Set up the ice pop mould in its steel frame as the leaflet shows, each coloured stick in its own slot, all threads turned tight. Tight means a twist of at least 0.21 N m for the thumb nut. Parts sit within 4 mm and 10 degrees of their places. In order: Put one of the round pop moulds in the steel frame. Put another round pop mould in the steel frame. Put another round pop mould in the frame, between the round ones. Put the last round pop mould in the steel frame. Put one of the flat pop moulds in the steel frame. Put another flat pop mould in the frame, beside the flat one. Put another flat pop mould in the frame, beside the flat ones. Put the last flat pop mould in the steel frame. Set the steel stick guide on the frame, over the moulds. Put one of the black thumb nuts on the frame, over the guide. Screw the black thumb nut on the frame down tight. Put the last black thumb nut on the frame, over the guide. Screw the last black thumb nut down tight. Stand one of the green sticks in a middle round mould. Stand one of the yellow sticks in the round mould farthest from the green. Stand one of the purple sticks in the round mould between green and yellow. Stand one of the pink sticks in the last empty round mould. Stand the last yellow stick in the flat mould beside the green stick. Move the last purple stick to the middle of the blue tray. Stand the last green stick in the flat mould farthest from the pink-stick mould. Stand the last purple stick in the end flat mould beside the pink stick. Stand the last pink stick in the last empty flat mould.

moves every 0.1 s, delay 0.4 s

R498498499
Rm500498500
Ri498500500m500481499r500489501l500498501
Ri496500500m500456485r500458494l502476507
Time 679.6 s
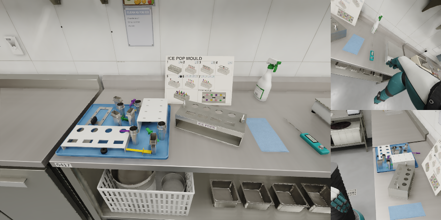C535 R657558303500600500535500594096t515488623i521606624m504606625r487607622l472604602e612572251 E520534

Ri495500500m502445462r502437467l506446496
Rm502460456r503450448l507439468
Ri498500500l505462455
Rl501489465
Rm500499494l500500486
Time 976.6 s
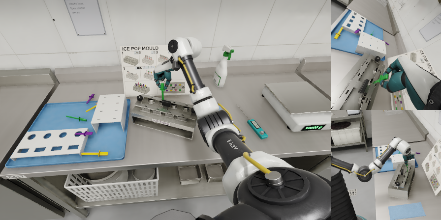C545 R495611404498600501407498536005t515531625i516558626m506544568r490542560l478541555e537596327 E466545

R500520500499500500500
R500516500
R500511499499500501500t501504499i501496499
R500504499t500501500i500499500
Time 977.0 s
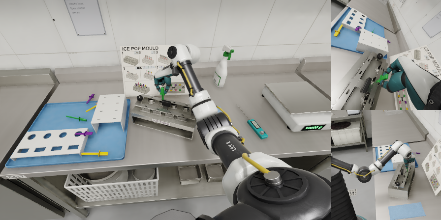C545 R495621405498600498407498537005t515531625i516558626m506544568r490542560l478541555e536599326 E466545

R500500499500500500500t500499500i500501500
Rt500497500i499503500
Rt500495500i499505500
Rt500495499i499508499m500500502r500500502l500500502
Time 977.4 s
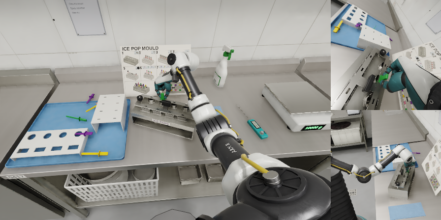C545 R495628405497600496407498537005t515531625i516558626m506544568r490542560l478541555e536599325 E466545

Rt500498500i499506500m500501503r500498503
Rt500501500i500503500m500501503r500498503
Rm500500502r500499503l500500502
Rm500500502
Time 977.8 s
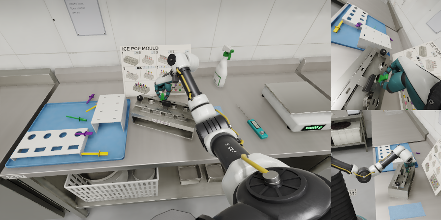C545 R495628406497600496407499537011t515527625i515562626m506544568r490542561l478541555e535599325 E466545

Rm500500502r500501502l501498502
Rm500500502
Rm500500502l500499501
R500496498l500500501
R500488498m500500501
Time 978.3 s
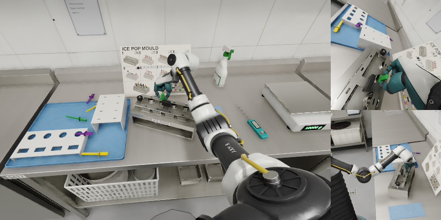C545 R495628406497600496407499537014t515527625i515567626m506544573r490540566l479539559e535599325 E466545

R500478499t500501500i500499500
R499467499
R497460499500502501500
R487463500498510504500
R476472502497518507500
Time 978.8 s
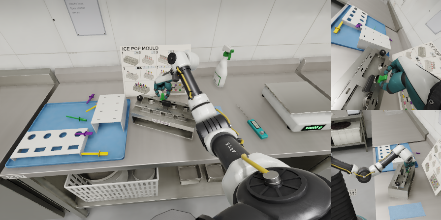C545 R495624406497600497407498537013t515527625i515567626m506544574r490541566l479539560e535598326 E466545

R468485503496522509500
R466494503496524509500
R465499503496525510500
R466498503497525510500
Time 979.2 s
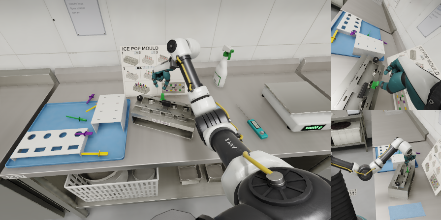C545 R489610407491599495413495549012t515528625i515566626m506544574r490541566l479539560e533595328 E466545

R472498502497521508500
R477498501498516506500
R487499500499510504500
hold
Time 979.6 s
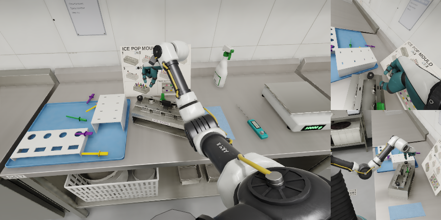C545 R475609409475597495437488577012t515528625i515566626m506544574r490541566l479539560e524600324 E466545

hold
hold
hold
R499498498
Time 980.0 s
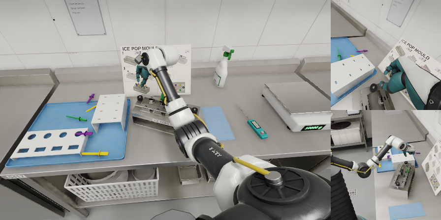C545 R469609410469595497451486586012t515528625i515566626m506544574r490541566l479539560e519602322 E466545

B497498503
B493495507
B488492512
B483488517
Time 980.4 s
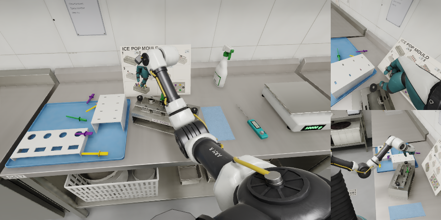C545 R469609410469595497451486586012t515528625i515566626m506544574r490541566l479539560e519602322 E466545

B478485522
B473481527
B469478532
B466476535
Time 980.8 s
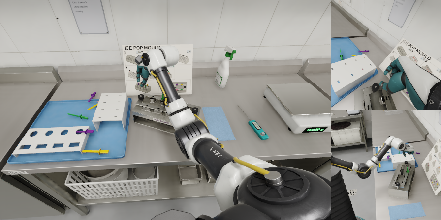C545 R470609409469595497451486586012t515528625i515566626m506544574r490541566l479539560e521602322 E466545

B464474537
B461472540
B459471542
B458470543
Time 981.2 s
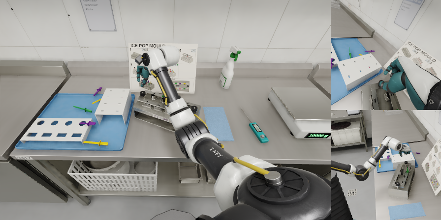C545 R469609410469595498451486586012t515528625i515566626m506544574r490541566l479539560e520602322 E466545

B457468545
B457468545
B458469543
B459471542
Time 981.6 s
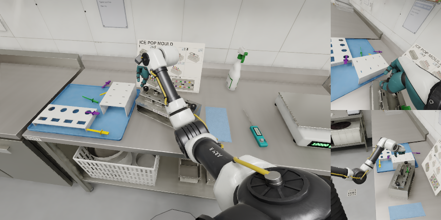C545 R469609410469595497451486586012t515528625i515566626m506544574r490541566l479539560e519602322 E466545

B461472541
B463474538
B466476534
B470478531
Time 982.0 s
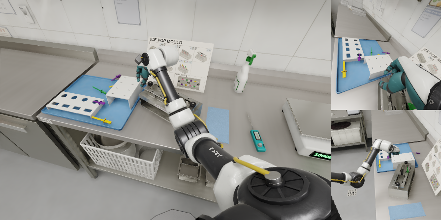C545 R468609410468595497451486586012t515528625i515566626m506544574r490541566l479539560e518602322 E466545

B474481528
B478484523
B482488517
B487492513
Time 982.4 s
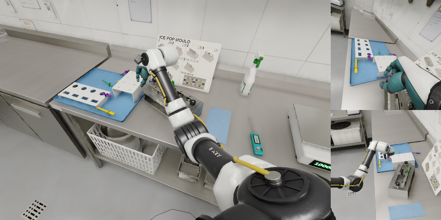C545 R468609410469595498451486586012t515528625i515566626m506544574r490541566l479539560e518602323 E466545

B493495508
hold
hold
hold
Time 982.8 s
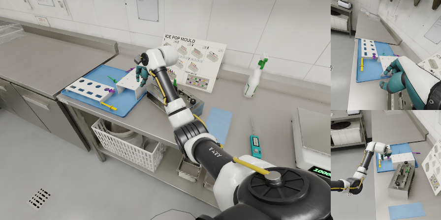C545 R468609410468595498451486586012t515528625i515566626m506544574r490541566l479539560e517602322 E466545

hold
hold
hold
hold
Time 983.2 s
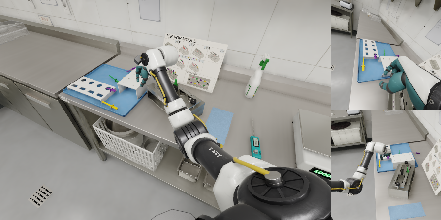C545 R468609410469595497451486586012t515528625i515566626m506544574r490541566l479539560e519602322 E466545

hold
hold
hold
hold
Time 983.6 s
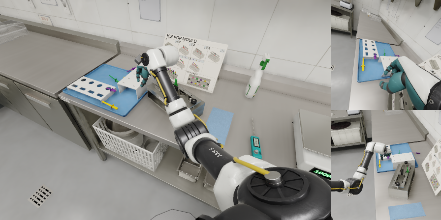C545 R469609410469595498451486586012t515528625i515566626m506544574r490541566l479539560e519602322 E466545

R500500498
R500506498e501507501
R500514498e501515501
R500522498e501522501
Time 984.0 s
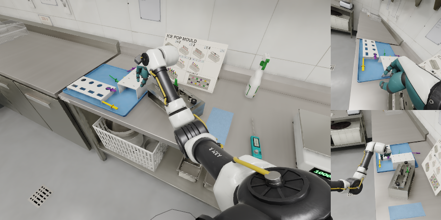C545 R469609410469595498451486586012t515528625i515566626m506544574r490541566l479539560e519602322 E466545

R500525499e502524500
R500522499e501523501
R499519498e501522502
R499517498e500521502
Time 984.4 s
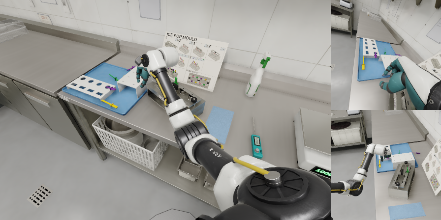C545 R469611409469595497451486586012t515528625i515566626m506544574r490541566l479539560e519603322 E466545

R500518498e501521502
R500518499e501521502
R500518499e501521503
R499518499e501521503
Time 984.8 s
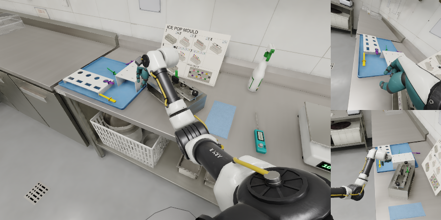C545 R469611408469595497451486586012t515528625i515566626m506544574r490541566l479539560e520603321 E466545

R499517498e501522503
R500518498e501523503
R500516498e501522504
R500510498e501519505
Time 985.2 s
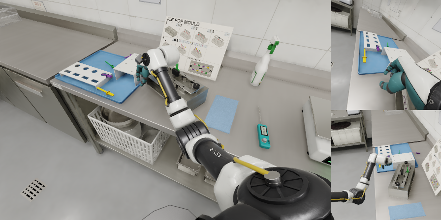C546 R470611407469595497451486586012t515528625i515566626m506544574r490541566l479539560e521604320 E466545

Re500510504
R500498498
hold
hold
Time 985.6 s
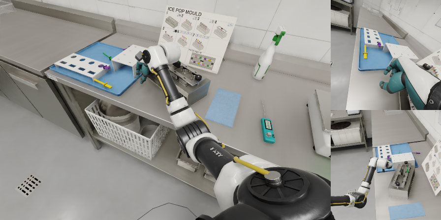C547 R472609405469595498451486586012t515528625i515566626m506544574r490541566l479539560e523604319 E466545

hold
E501499
E507486
E516464
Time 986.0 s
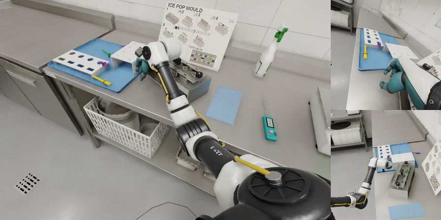C547 R472607405469595498451486586012t515528625i515566626m506544574r490541566l479539560e523603319 E466545

E523445
E524444
hold
hold
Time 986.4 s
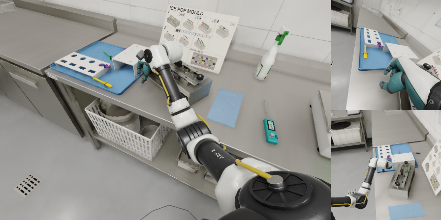C544 R476609405469595498453486587012t515528625i515566626m506544574r490541566l479539560e525605318 E467542

hold
hold
hold
hold
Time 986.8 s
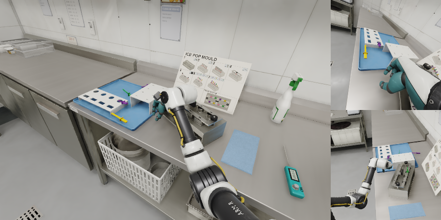C533 R491613404468595501460486590012t515528625i515566626m506544574r490541566l479539560e532609313 E472531

hold
R491501501499507503500
R481504504499515506500
R472507505498521508500
R468508506497524509500
R466508507497526510500
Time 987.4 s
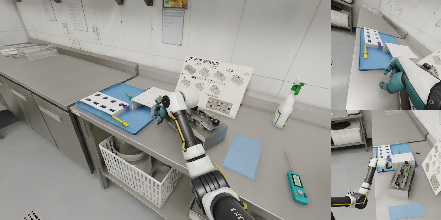C533 R491613404468595501461486591012t515528625i515566626m506544574r490541566l479539560e531609312 E472531

R467508508498526510500
R467508507498526510500
R466508507498526510500
R466508507498526511500
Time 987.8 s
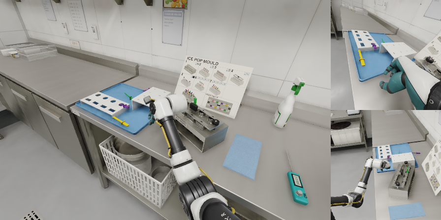C533 R481616407459591508488486598012t515528625i515566626m506544574r490541566l479539560e521611309 E472531

R466508506498525510500
R471506505498522508500
R477504503498517507500
R488502501499510504500
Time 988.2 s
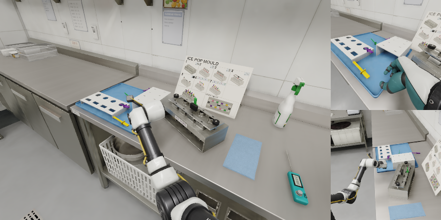C533 R465620411451584523531492595012t515528625i515566626m506544574r490541566l479539560e503608304 E472531

R496500500
R500498499
hold
hold
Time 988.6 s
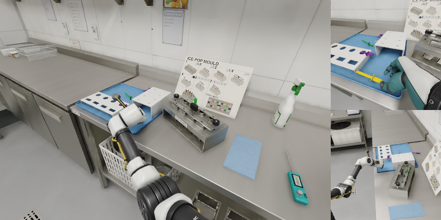C533 R455623414450579534556500583012t515528625i515566626m506544574r490541566l479539560e495602304 E472531

hold
hold
R498505503500500499500
R496512508499499498500
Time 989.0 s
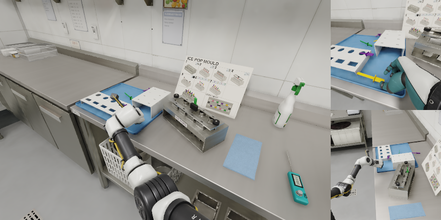C533 R454623414450579535558500582012t515528625i515566626m506544574r490541566l479539560e495602304 E472531

R494515509
R492513506499500499500
R492511503
R493507502
R497505500
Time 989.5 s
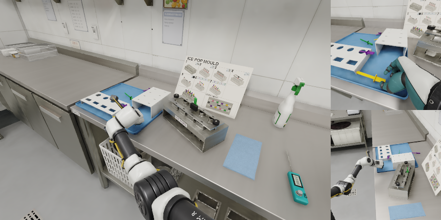C533 R453628417451580534557500582012t515528625i515566626m506544574r490541566l479539560e494598307 E472531

R499505499500500500500
Rt498499500i499499500
Rt499505500i500495500
Ri500495500
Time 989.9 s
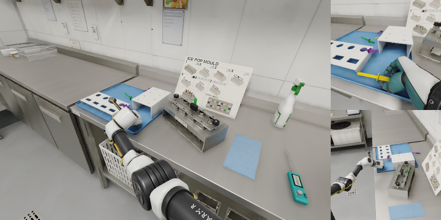C533 R450630420451581534557500582011t516529625i515566626m506544574r490541566l479539560e493593310 E472531

Rt499506500i501494500
Rt498506500i500494500
Rt498502499i500497499
Rt499506498i501494498l500500499
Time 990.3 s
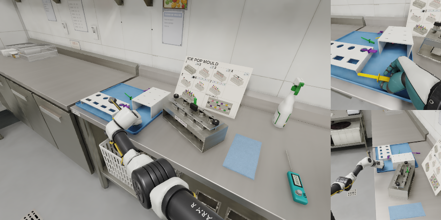C533 R450630420451580534557500582008t517531625i515563626m506544574r490541566l479539560e493592310 E472531

Rt499510496i501490496m500500497r500500497l500500497
Rt500513496i502488496l501500497
R500504497t499513496m500500497r500500497
Rm500500497r500500497l501501497
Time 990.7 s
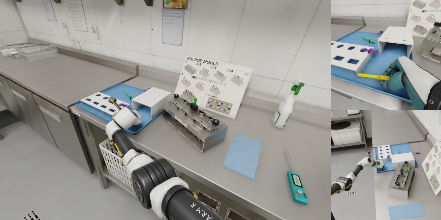C533 R450630420451580534557500582005t517532625i516561626m506544574r490541566l479539560e493592310 E472531

Rm500500497
Rm500500497r499500497l500500498
Rm500500497r499500497l500500498
R500503497t499511497i501490497m500500497l500500498
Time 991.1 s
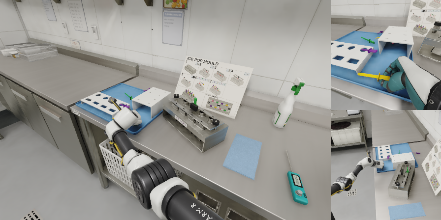C533 R450631420451580534557500582004t517533624i516560625m506544570r491541562l479539556e493593310 E472531

R500498497t499510497i501492497m500500497r500501497l500501498
R500491497t499509498i501493498m500500497l500501498
R499478498t499508498
R499466499t499505499i500495499r500501500l500501500
R499456498i500495499m500500502r500501501l500500502
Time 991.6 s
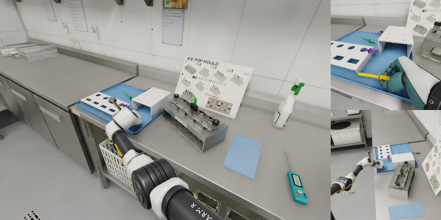C533 R450631420451580534557500582004t517533624i516560625m506544566r490540559l479540553e493593310 E472531

R500452498t500504499m500500503r500500502
R499445499m500500503r500500502l501499502
R500440499m500500502r500500502
R500439498
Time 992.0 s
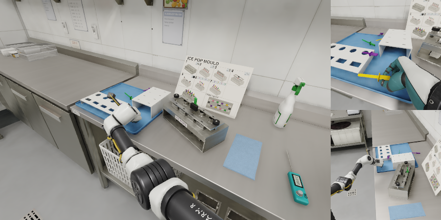C533 R450621419451581534557500582004t516533625i516561626m506544564r490542557l478541552e492591309 E472531

R501439498
R507440499500498498500
R517447500500494495500
R534463502500489491500
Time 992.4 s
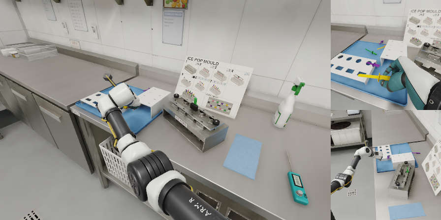C533 R450599419451581534557500582004t516533625i516561626m507544567r490542560l479540554e490583312 E472531

R548479504500485487500
R556492505499483485500
R558495505500482485500t501505498m500500501l500500501
R558497504500482485500
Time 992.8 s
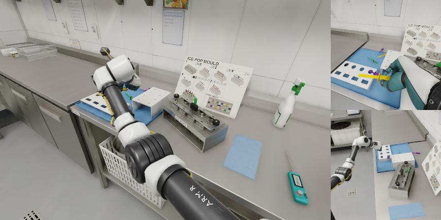C533 R455576420453583531552498585004t516533625i516561626m507544567r490542560l479540554e492573317 E472531

R557497503500482484500
R557497503500482484500
R556498503500482484500
R557498503500482484500
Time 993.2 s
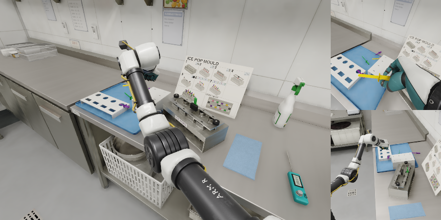C533 R479573422465591521529489595004t516533624i516561626m507544568r490542560l479540555e505576323 E472531

R556497503500482485500
R558497503500482485500
R557498503500482484500
R557498503500482484500
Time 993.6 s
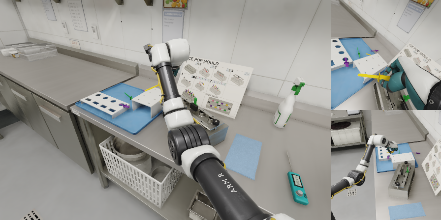C533 R503573423483598513500486599004t516533624i516561626m507544568r490542560l479540555e520575328 E472531

R556498503500482484500
R556500502500482485500
R552503501500483486500i501494498
R536511500501489490500t501506499m500500499l500500499
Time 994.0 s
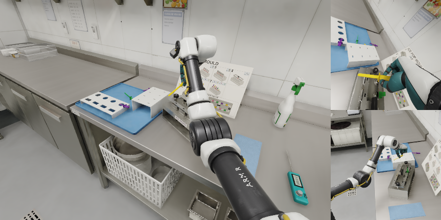C533 R528573425502599511472490595004t517533624i516561626m507544568r490542560l479540555e533569330 E472531

R517517499501494495500r500500499
R504513499500498498500i500495499
Rt500505499i500496499
Rr500500501
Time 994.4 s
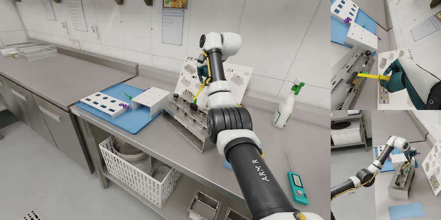C533 R551575427519597513448499586004t517533624i516560626m507544568r490542560l479540555e542562331 E472531

R500498497m500500501l501500501
hold
hold
hold
